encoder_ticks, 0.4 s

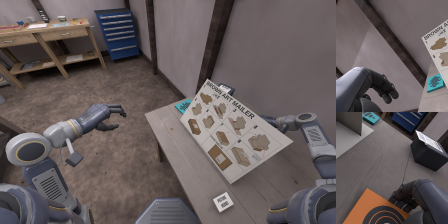R joints 71 63 -73 43 100 -66 -66, 517 -508 14, 1 13 -99, 89 45 7, 95, tips 17 -25 117, 22 85 126, 4 85 126, -12 85 121, -28 111 98. L joints 73 19 -40 135 70 -86 -24, 401 190 254, 47 -33 -82, -67 47 -57, 34, tips 14 -22 124, 23 -71 126, 7 -71 126, -10 -40 66, -22 -39 60. Torso joints 565. Base. Head 0 48. Camera 111 -1 625, 67 0 -74, 0 -100 0
2851,2769,1220,2538,3186,1294,1295,95,17,-25,117,22,85,126,4,85,126,-12,85,121,-28,111,98,2884,2262,1591,3582,2843,1069,1770,34,14,-22,124,23,-71,126,7,-71,126,-10,-40,66,-22,-39,60,565,0,0,2048,2048,2595

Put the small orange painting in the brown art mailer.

2872,2800,1229,2595,3174,1263,1355,80,15,-20,119,22,77,126,4,77,126,-12,80,121,-28,111,98,2885,2261,1591,3582,2844,1068,1770,33,15,-22,124,23,-71,126,7,-71,126,-10,-41,66,-21,-39,60,565,0,0,2048,2047,2594
